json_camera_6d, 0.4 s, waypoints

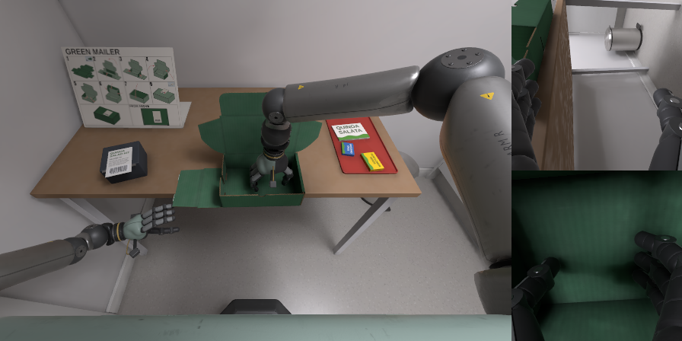R 48 39 715, -1 60 80, -100 2 -3, 80, tips 0 -49 145, 23 47 146, 0 48 147, -23 48 147. L -291 180 743, 94 -13 31, -17 61 77, 125, tips 0 72 145, 23 -70 146, 0 -70 147, -23 -71 147. Base. Head 0 52. Camera 1408, 0 -61 -79
{"right": {"position": [0.048, 0.039, 0.715], "rotation": [0.034, 0.803, -0.595, -0.999, 0.019, -0.032], "gripper": 0.080, "thumb": [0.000, -0.049, 0.145], "index": [0.023, 0.047, 0.146], "middle": [0.000, 0.048, 0.147], "ring": [-0.023, 0.048, 0.147]}, "left": {"position": [-0.291, 0.180, 0.743], "rotation": [0.285, 0.783, -0.552, -0.172, 0.609, 0.774], "gripper": 0.125, "thumb": [0.000, 0.072, 0.145], "index": [0.023, -0.070, 0.146], "middle": [0.000, -0.070, 0.147], "ring": [-0.023, -0.071, 0.147]}, "base": [0.000, 0.000, 0.000], "head": [-0.003, 0.909]}

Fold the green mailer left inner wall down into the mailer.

{"right": {"position": [0.049, 0.047, 0.726], "rotation": [0.031, 0.811, -0.584, -1.000, 0.026, -0.017], "gripper": 0.084, "thumb": [0.000, -0.054, 0.145], "index": [0.023, 0.062, 0.146], "middle": [0.000, 0.048, 0.147], "ring": [-0.023, 0.048, 0.147]}, "left": {"position": [-0.236, 0.178, 0.746], "rotation": [0.292, 0.772, -0.565, -0.108, 0.613, 0.783], "gripper": 0.125, "thumb": [0.000, 0.072, 0.145], "index": [0.023, -0.070, 0.146], "middle": [0.000, -0.070, 0.146], "ring": [-0.023, -0.070, 0.146]}, "base": [0.000, 0.000, 0.000], "head": [-0.003, 0.909]}
